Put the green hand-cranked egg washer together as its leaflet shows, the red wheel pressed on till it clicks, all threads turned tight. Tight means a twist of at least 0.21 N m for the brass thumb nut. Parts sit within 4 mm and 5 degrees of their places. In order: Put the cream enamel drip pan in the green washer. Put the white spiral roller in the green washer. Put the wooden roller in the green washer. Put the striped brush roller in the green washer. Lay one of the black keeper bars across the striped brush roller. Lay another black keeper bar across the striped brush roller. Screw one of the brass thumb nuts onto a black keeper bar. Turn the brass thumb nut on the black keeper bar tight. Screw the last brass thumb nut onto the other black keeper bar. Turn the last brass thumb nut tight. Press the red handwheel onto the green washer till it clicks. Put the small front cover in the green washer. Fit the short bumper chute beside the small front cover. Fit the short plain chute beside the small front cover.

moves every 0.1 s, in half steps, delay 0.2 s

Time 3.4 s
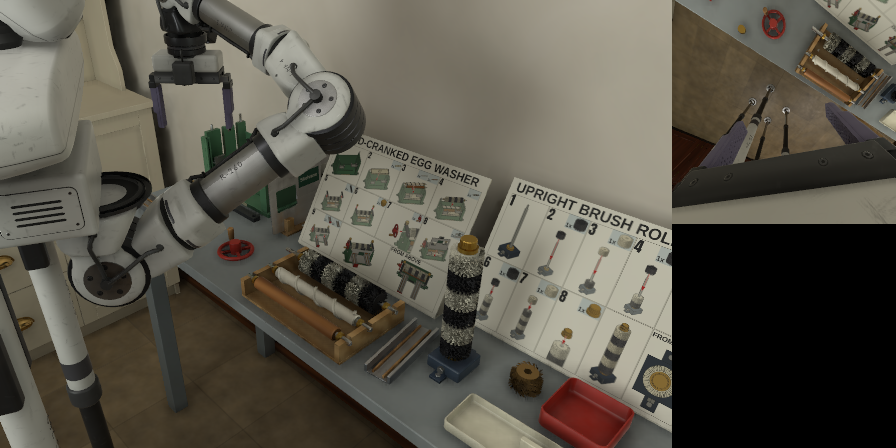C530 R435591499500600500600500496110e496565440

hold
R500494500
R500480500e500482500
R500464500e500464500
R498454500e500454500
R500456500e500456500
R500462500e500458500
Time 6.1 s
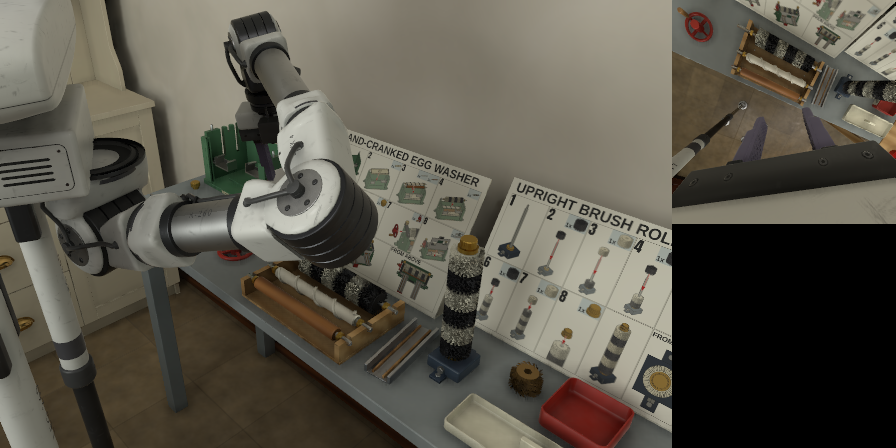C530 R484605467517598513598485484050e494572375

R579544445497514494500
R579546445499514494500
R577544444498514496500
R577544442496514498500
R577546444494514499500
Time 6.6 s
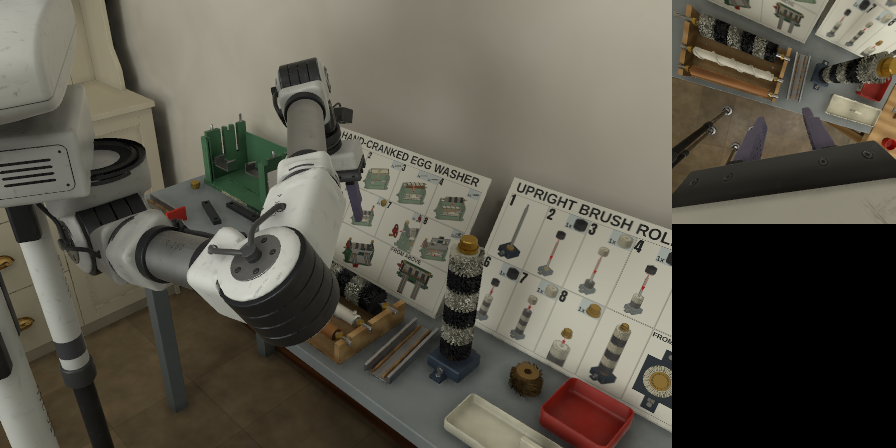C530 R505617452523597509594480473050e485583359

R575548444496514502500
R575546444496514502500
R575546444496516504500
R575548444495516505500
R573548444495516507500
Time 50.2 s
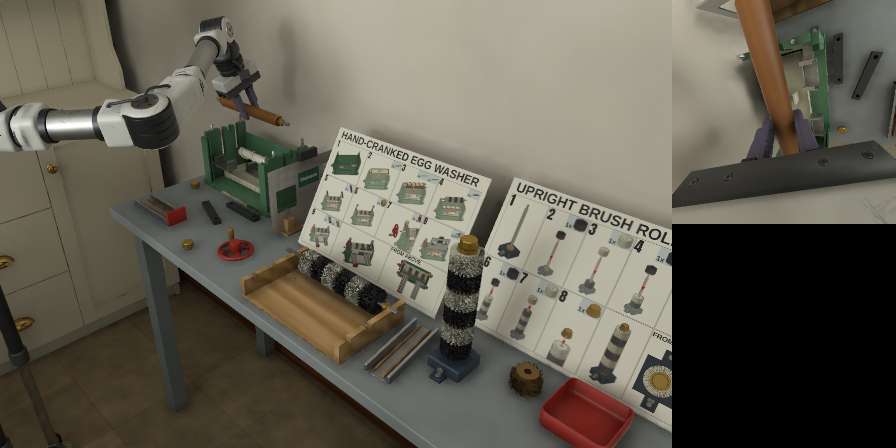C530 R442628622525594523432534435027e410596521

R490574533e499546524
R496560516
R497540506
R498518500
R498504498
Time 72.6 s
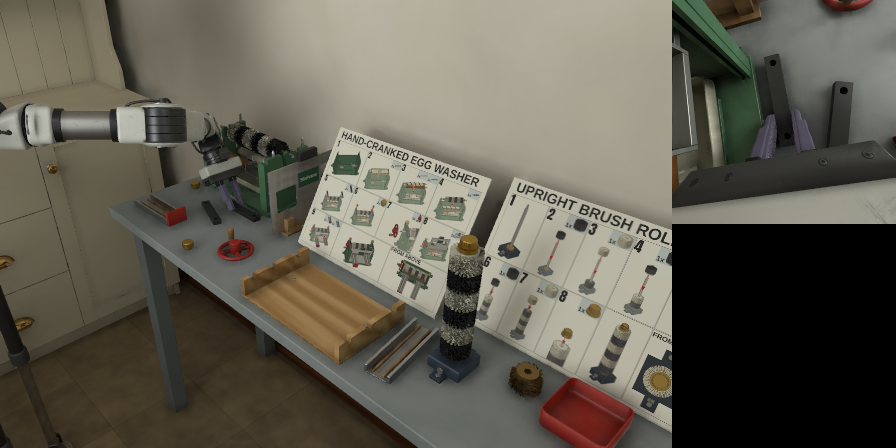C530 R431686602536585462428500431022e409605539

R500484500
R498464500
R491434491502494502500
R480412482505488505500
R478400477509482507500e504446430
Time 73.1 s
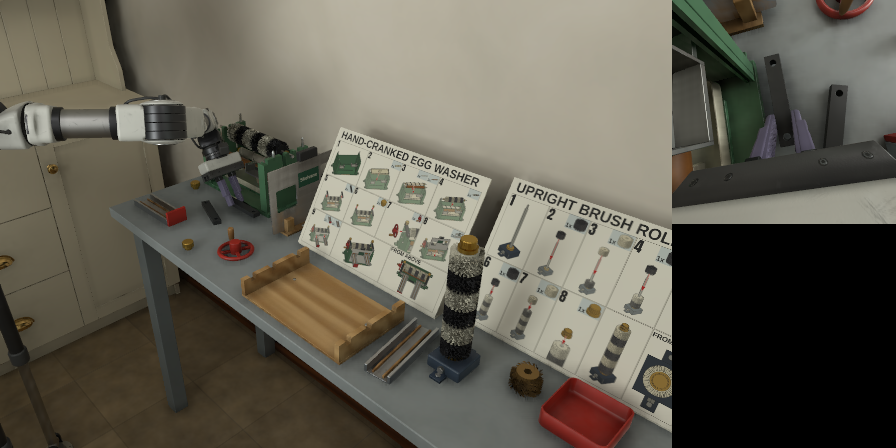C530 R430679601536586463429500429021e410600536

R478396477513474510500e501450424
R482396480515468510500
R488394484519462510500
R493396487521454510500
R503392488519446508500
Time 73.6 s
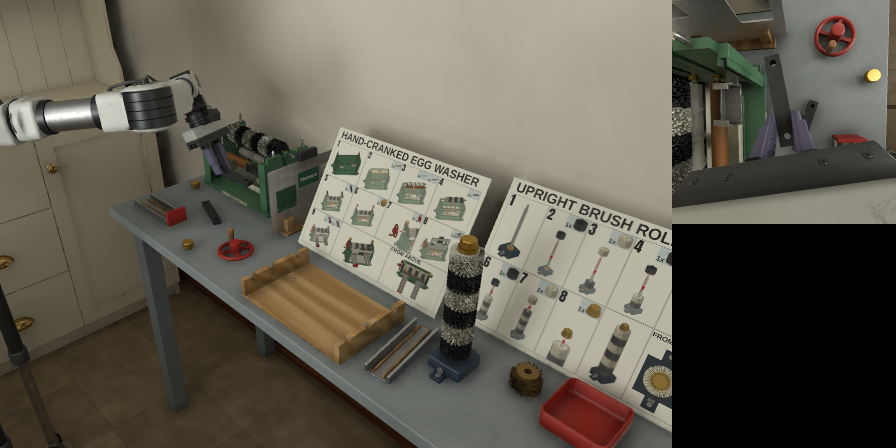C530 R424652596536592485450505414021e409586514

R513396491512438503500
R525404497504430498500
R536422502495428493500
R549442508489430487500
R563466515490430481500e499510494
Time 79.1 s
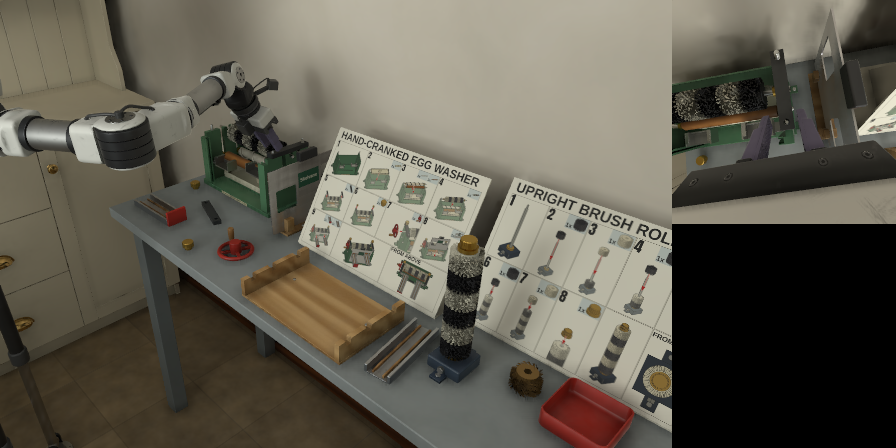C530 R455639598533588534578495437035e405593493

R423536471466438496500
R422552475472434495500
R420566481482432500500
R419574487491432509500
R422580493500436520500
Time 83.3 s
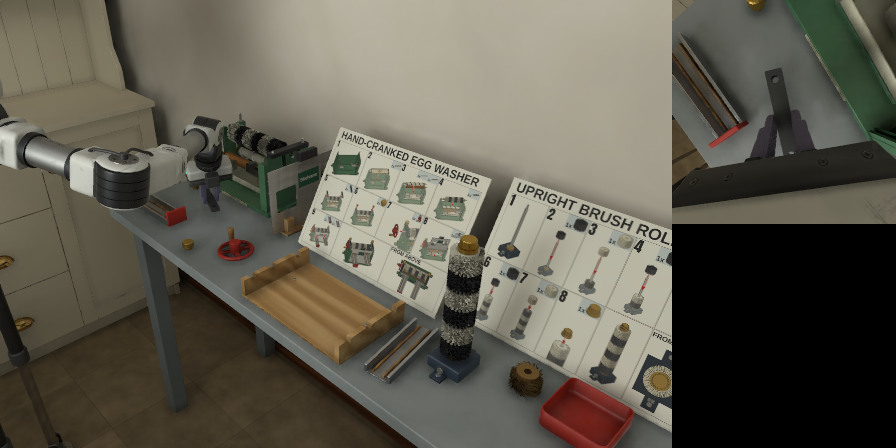C530 R414672596489595530593499537021e403608490

R505408543496532481500e515432542
R504416555498536482500e516438556
R504424567500540482500
R501432579505542489500
R498444586509544495500
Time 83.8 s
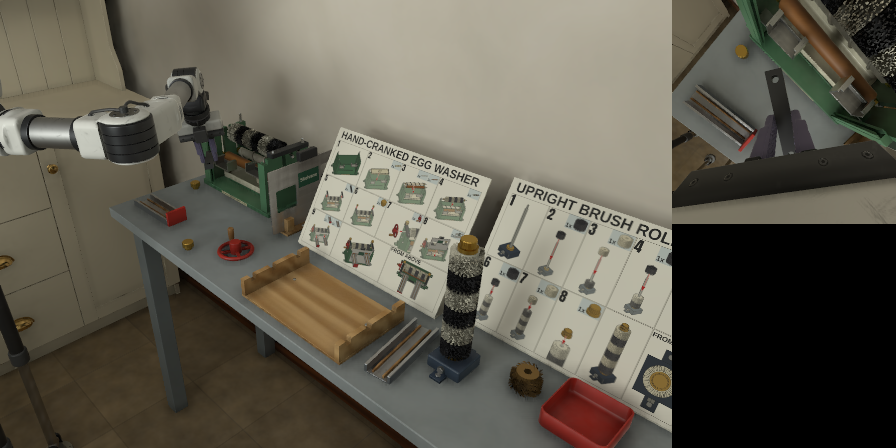C530 R415647607512596526598485510021e408589503

R499456593512544501500
R497466596515544508500
R494476600515544514500
R494484602514544516500
R494494602510546515500
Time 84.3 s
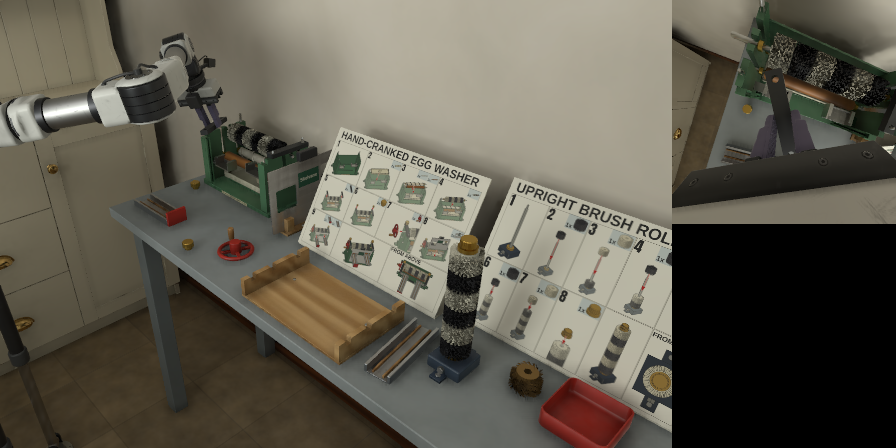C530 R415635632522594527594487468021e409584528

R497502596507546511500
R499508582504542504500
R501510563502534500500
R502508538502520500500
R502506520502508498500
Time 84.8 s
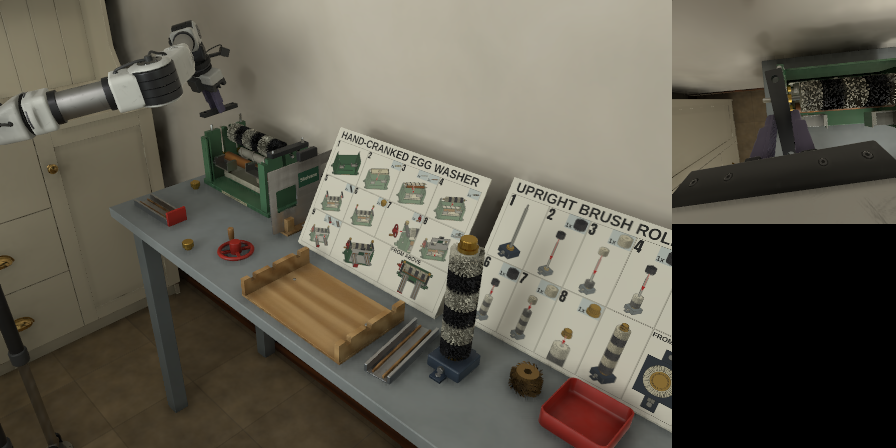C530 R414635658524594523572499431021e404584554

hold
R502502500500500500500
hold
hold
hold
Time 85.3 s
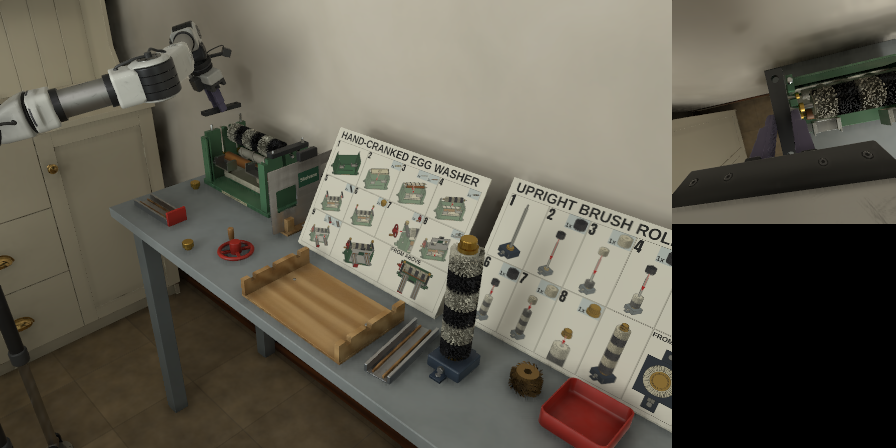C530 R414636661525594523569499428021e403585557

R500498498
R502500496
R507502493
R507504491
R507502493
R507502493500500502500
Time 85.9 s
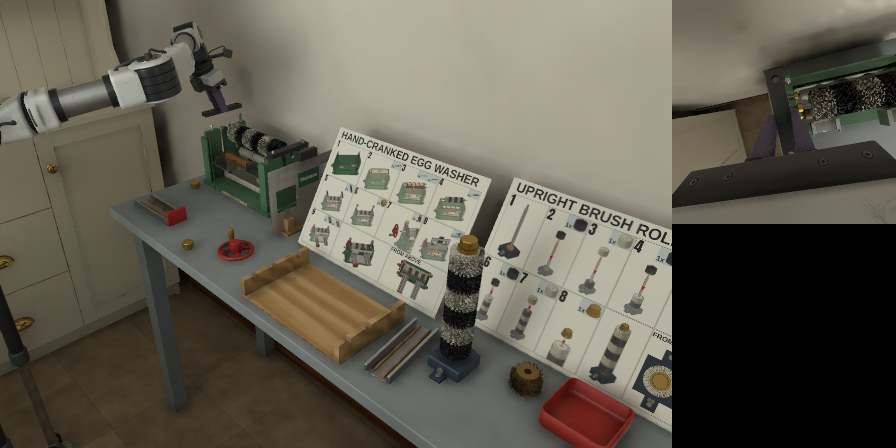C530 R415637660525594523569499428021e404585555

R507502493
R507504493
R505506495
R502508496
R502508496
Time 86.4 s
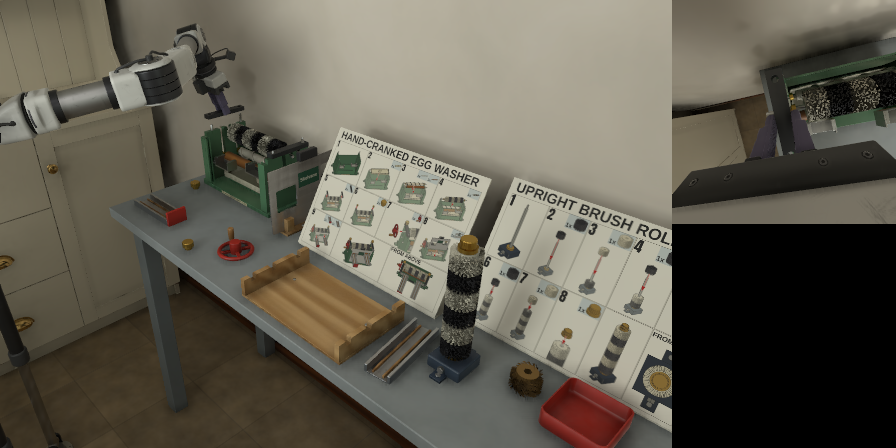C530 R417638658524594523569500428021e405586553

R502508498
R500510500
R498510500
R498510500
R500508500
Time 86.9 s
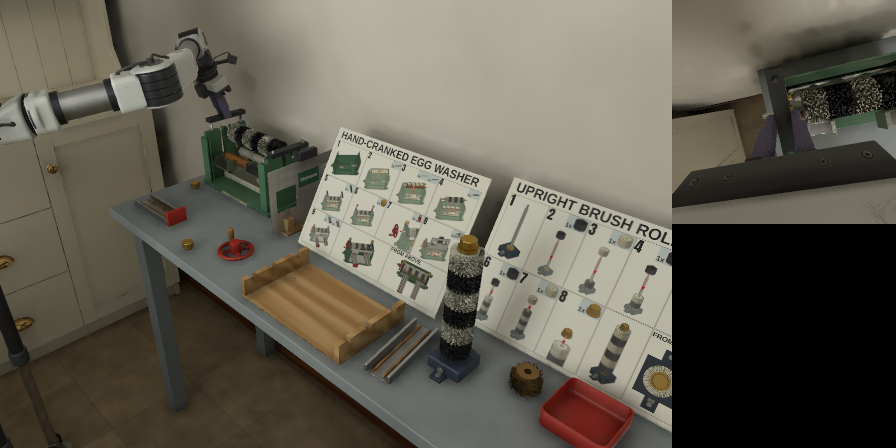C530 R417641657524594523569500428021e405587553

R500508500
R500510500
R500510500
R500510500
R500510500
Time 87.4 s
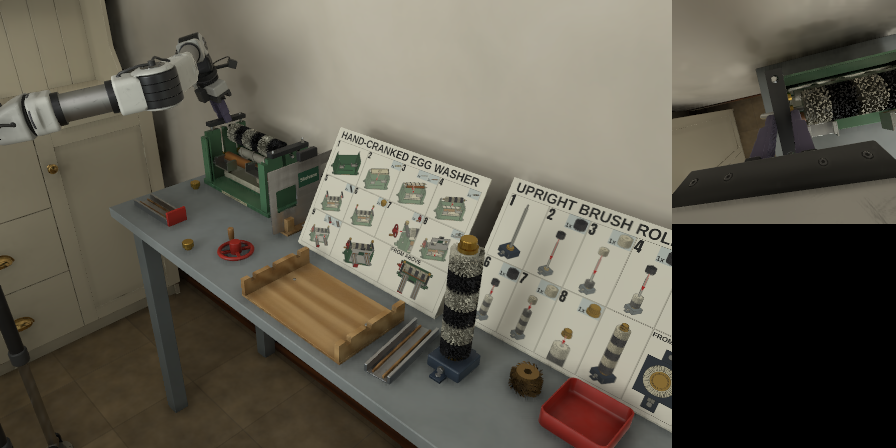C530 R417644657524594523569500428021e405589553

R498510500
R498506500
R500502500
hold
hold
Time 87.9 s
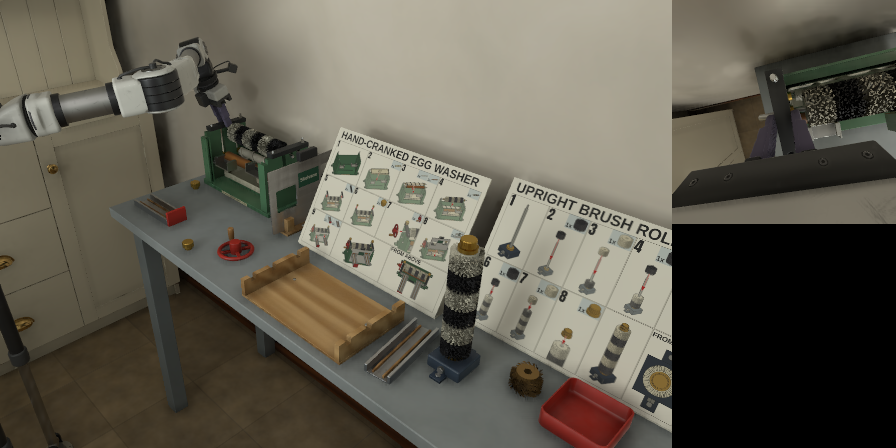C530 R417646658524594523569500428021e405590553

R500500500498500500521
hold
hold
hold
hold
hold
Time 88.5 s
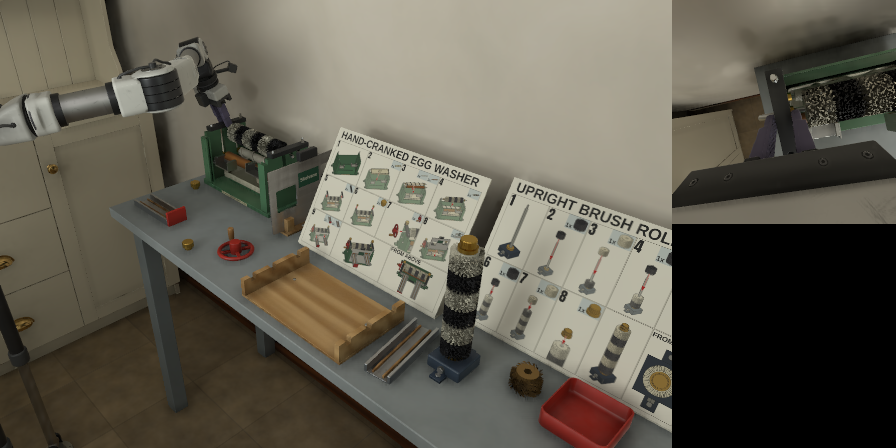C530 R417646658525594522569499428037e405589553

hold
hold
R496484496
R489466489502502500500
R476448479502512500500
R461444473504524500500
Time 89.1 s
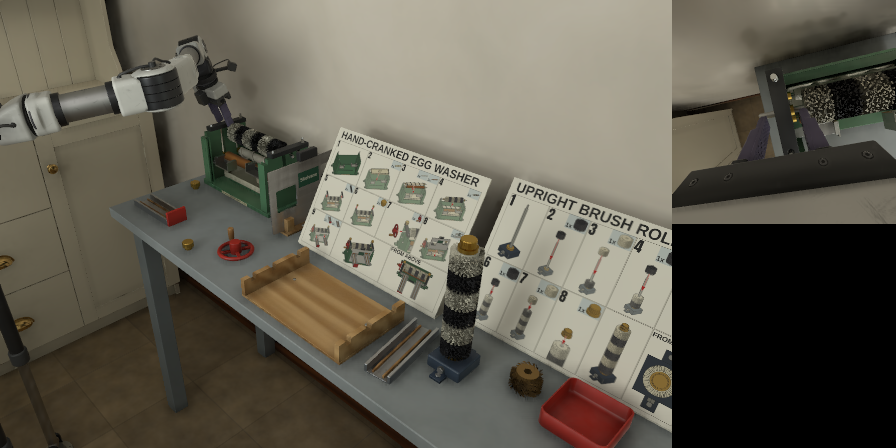C530 R416643656525594523569499428042e405588552

R449462470506530501500
R441488467509534505500e507496477
R439510469511536507500e508510479
R439528469509536507500e506510487
R439542469505536505500
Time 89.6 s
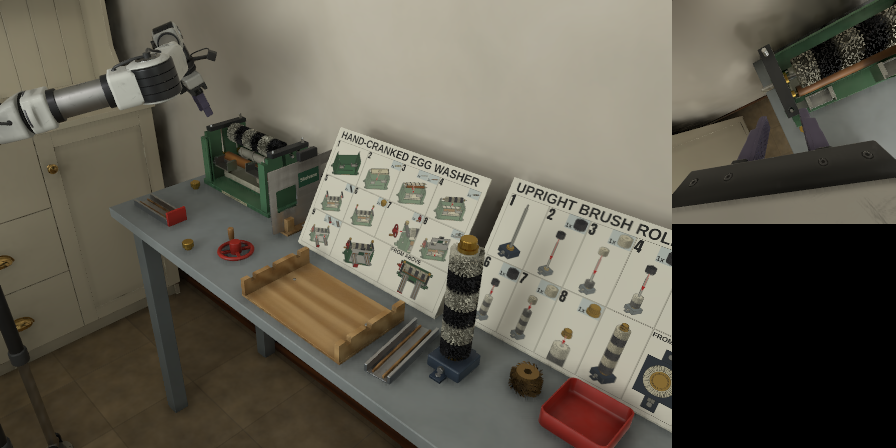C530 R402636648528593522546507412042e406583547

R443550467500536500500
R453558468495536493500
R461568471491534487500
R471578474490532483500
R480584478490528481500
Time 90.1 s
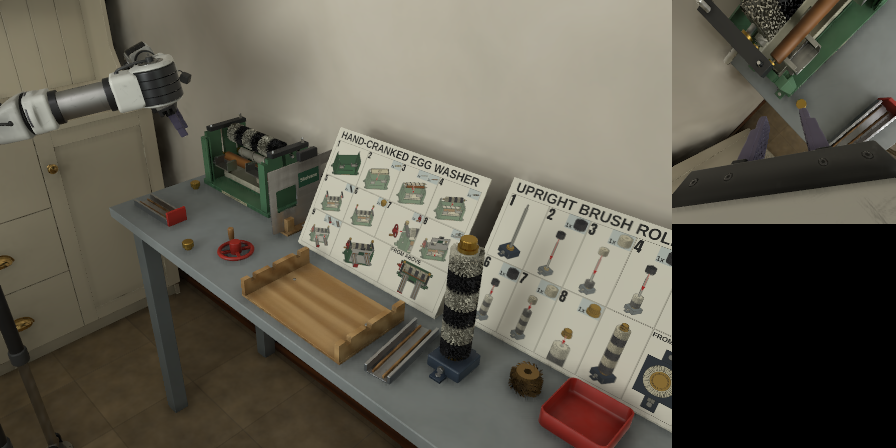C530 R388652639540591509512505401042e405586551

R492586483492520483500
R501582488495512489500
R505562493498506496500
R504538498
R504518500
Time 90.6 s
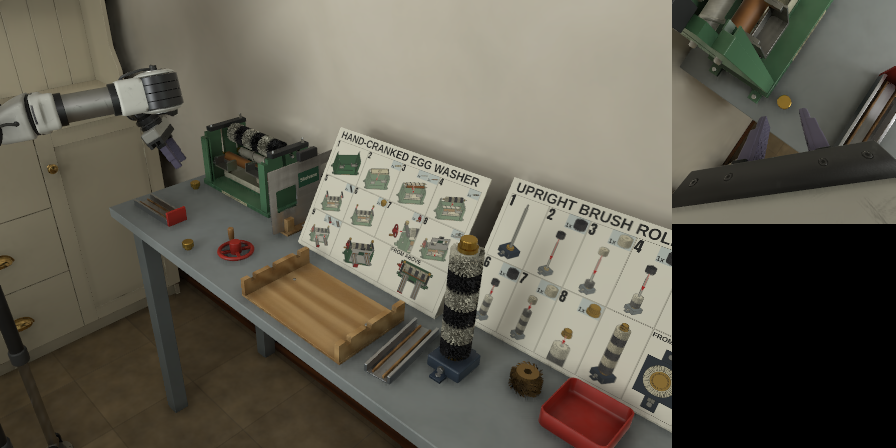C530 R387671635550587498498499400042e402595561

hold
hold
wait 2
R506508501
R514520500
R522536499
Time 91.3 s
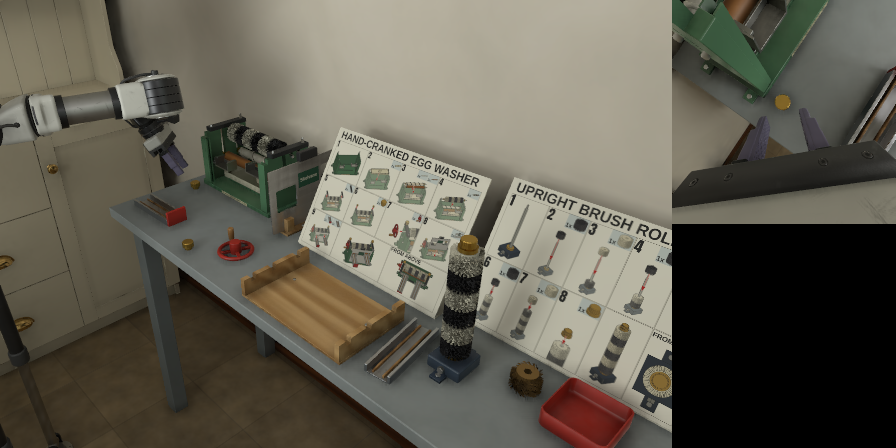C530 R387674635549587499499499400042e403596561

R528546499
R528546501
R522538501
R514524500
R506512501
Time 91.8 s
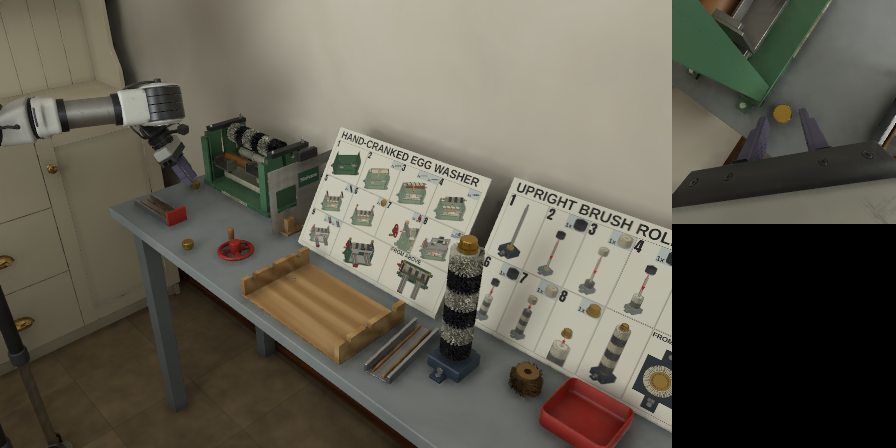C530 R395685635549587498498499400042e403602560

R502504500
hold
R500500500
hold
R500500500502500500471
hold
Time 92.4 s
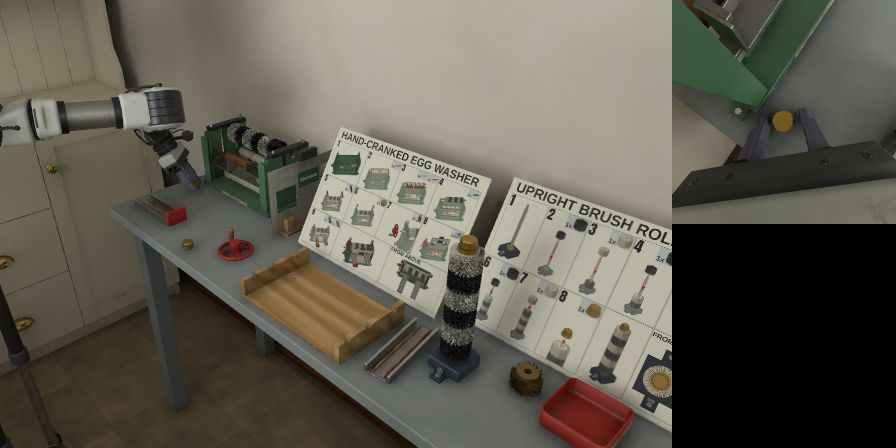C530 R395686635549587499499499400042e403603560

hold
hold
hold
hold
hold
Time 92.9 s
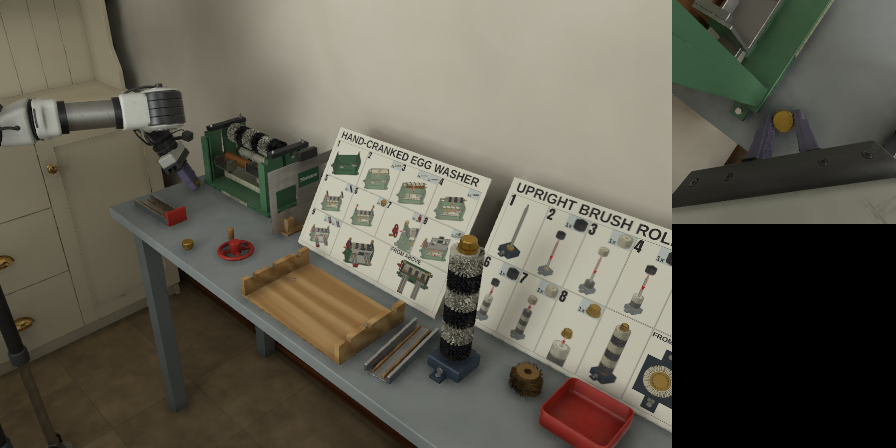C530 R395686635549587499499500400027e403603559

hold
R500486500
R498468498
R487444488500496502500
R476426481503490506500
R474416481507484513500
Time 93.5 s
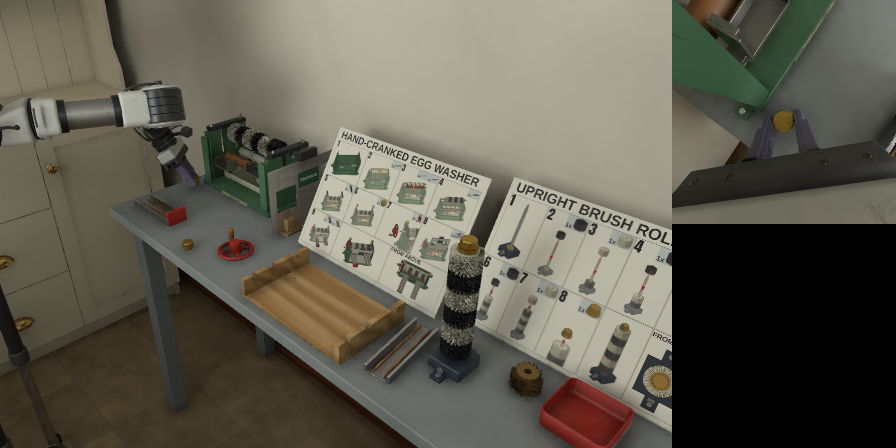C530 R394680634549587500500500400027e404599558

R480414484510480517500
R487418494512476518500
R496422504514474518500
R508424515512472518500
R520426522509470513500
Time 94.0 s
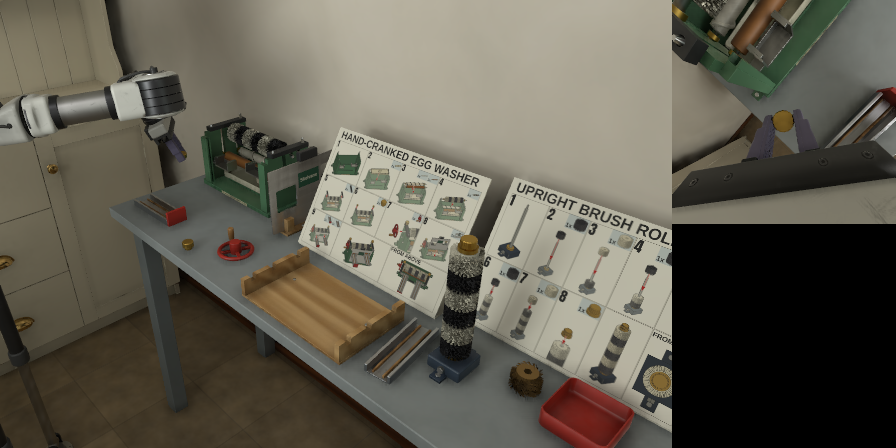C530 R389658632534592517519511402027e408589541

R532428534503468506500
R544432541500466498500
R553440548497468490500
R560450553496470481500
R568460560497472477500
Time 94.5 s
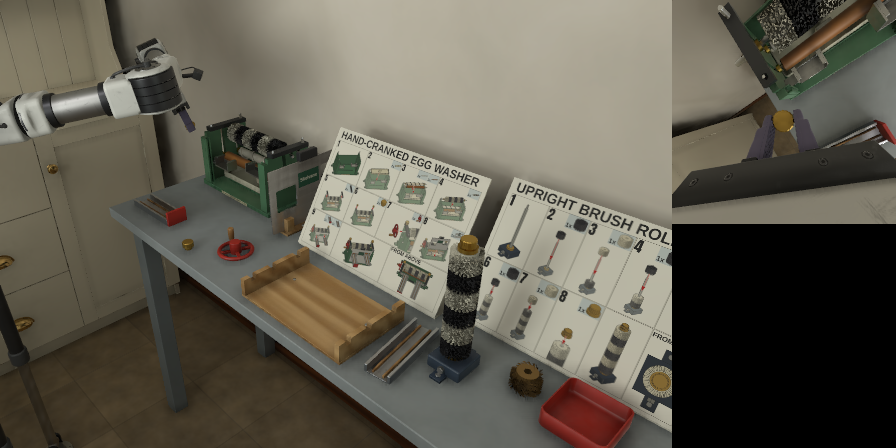C530 R399639641524593528546514412027e408583537

R571472565497476477500
R575486567498478480500
R575498567500480482500
R568512560501486488500
R554520553503492494500
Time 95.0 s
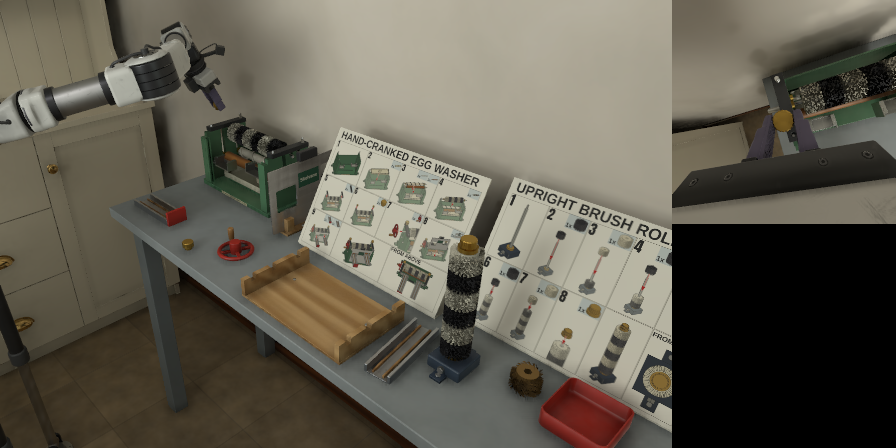C530 R418633659534589532566501425027e405581549

R536520536502496496500
R522516521
R511508509
hold
hold
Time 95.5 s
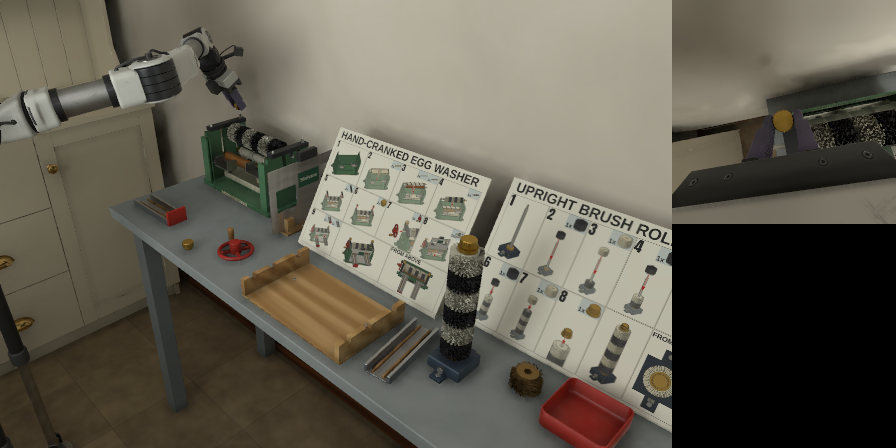C530 R427636667535587534569500428027e403585556

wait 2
R498502498
R498506500
R500508500
R500510500
R500510498
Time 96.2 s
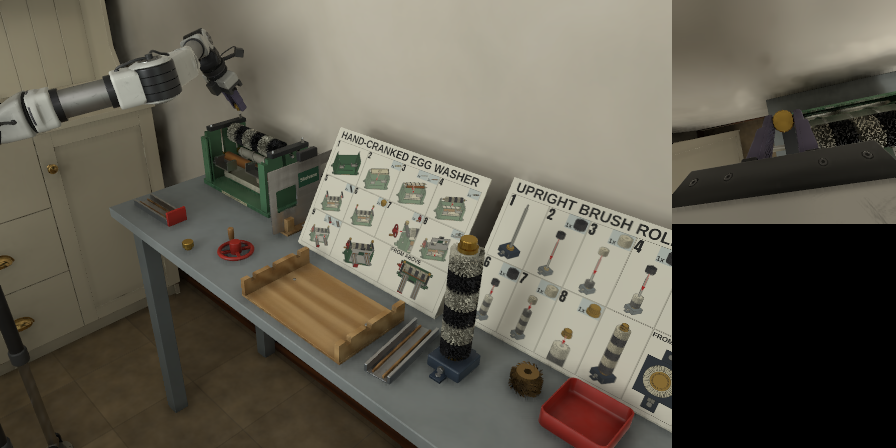C530 R427637667535587534569500428027e404586556

R500510498
R500508500
R500508500
R500508500
R500510500
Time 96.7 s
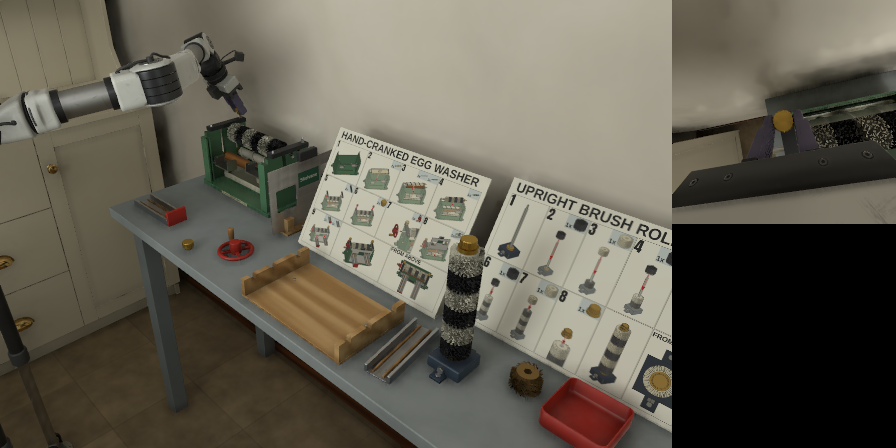C530 R427640667535587534569500428027e404587556

hold
R500502500
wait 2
R500500500500500500510
R500500500500500500505
hold
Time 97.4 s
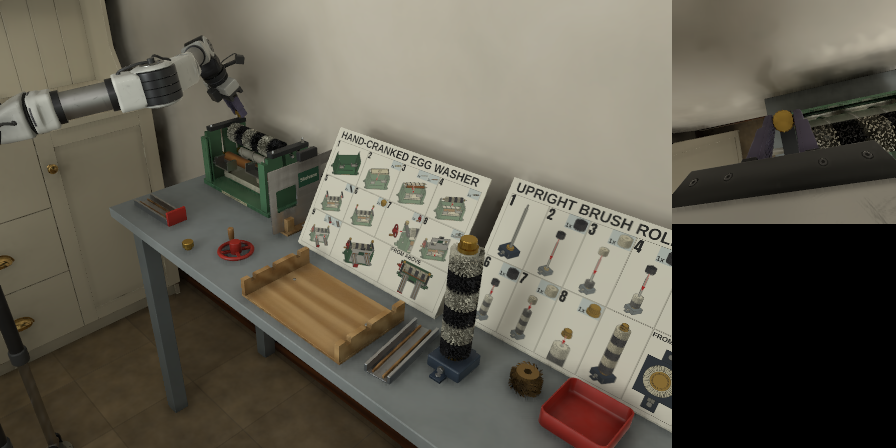C530 R427642667535587534569500428027e404588556

hold
hold
hold
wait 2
R511500511
R522502521
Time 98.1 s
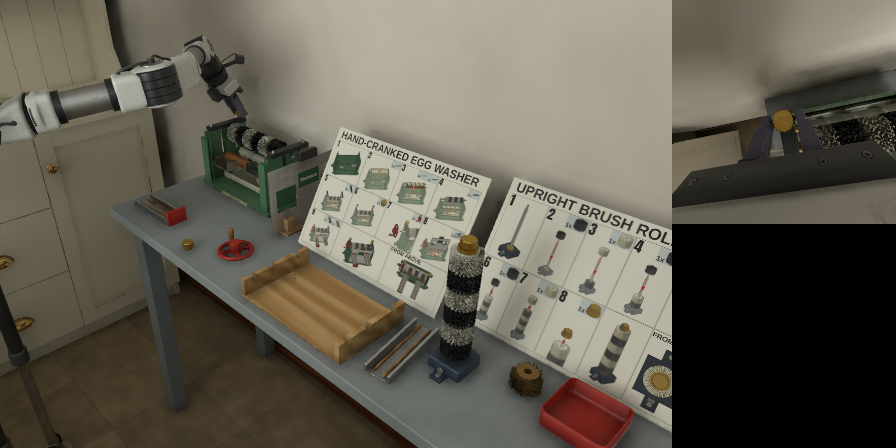C530 R427642667535587534569500428032e404588556

R512502519
R495500509
R472498483
R454500462
R470500464
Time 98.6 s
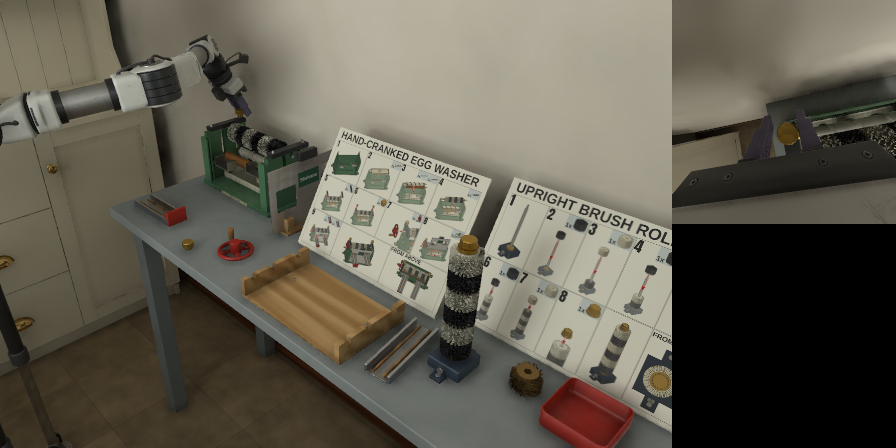C530 R428642669535587534569500428032e403588558

R498498480
R531500510
R544502535
R530502536
R500502520
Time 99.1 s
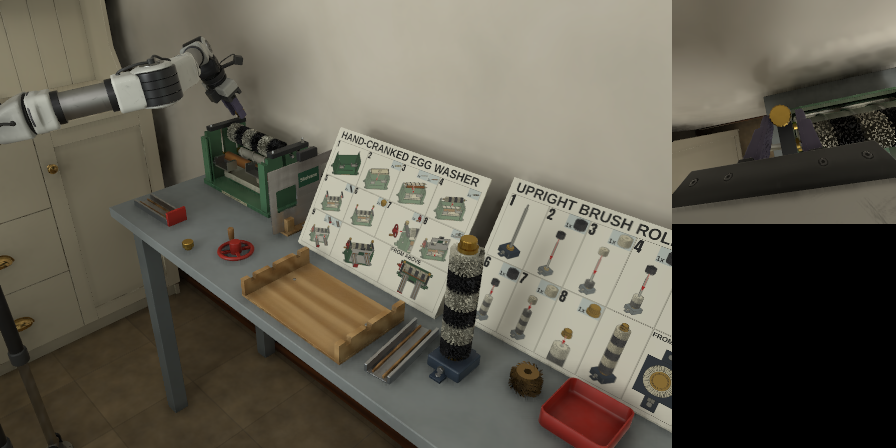C530 R429642668535587535570501428032e404588557

R467500490
R456498463
R470498464
R500498480
R531500512
